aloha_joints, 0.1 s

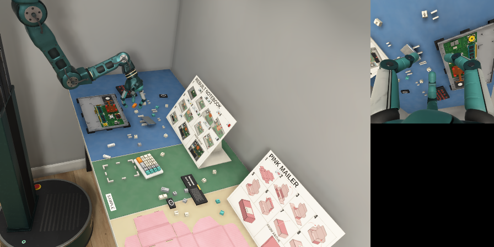R joints -25 15 92 -34 -85 -124, 489 121 141, 1 0 -100, -82 57 -1, 54, tips 0 -42 155, 33 19 154, -23 13 153. Torso joints 830. Base. Camera 394 -1304 1139, 21 77 -61, 98 -16 14
[-0.434, 0.269, 1.612, -0.595, -1.490, -2.166, 0.37, 0.000, -0.042, 0.155, 0.033, 0.019, 0.154, -0.023, 0.013, 0.153, 0.830, 0.000, 0.000, 0.000]

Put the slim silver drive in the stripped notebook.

[-0.434, 0.269, 1.612, -0.595, -1.490, -2.166, 0.41, 0.000, -0.050, 0.154, 0.038, 0.022, 0.154, -0.021, 0.012, 0.154, 0.830, 0.000, 0.000, 0.000]
